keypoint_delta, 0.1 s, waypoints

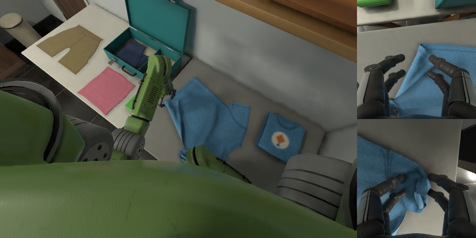R 73 766 49, 1 100 -1, -69 0 -72, 46, tips 19 -32 146, 18 29 146, -18 29 146, -18 -30 146. L -71 688 373, 0 100 0, 69 0 72, 46, tips 18 31 147, 18 -31 147, -18 -31 147, -18 31 147. Base. Camera 1565, 0 94 35, 100 0 0

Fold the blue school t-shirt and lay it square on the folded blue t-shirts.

R499494499509501509492501491t500495501i500508501m500509501r500493501 L500500500503500503497500497t500500500i500500500m500500500r500500500 B500500501
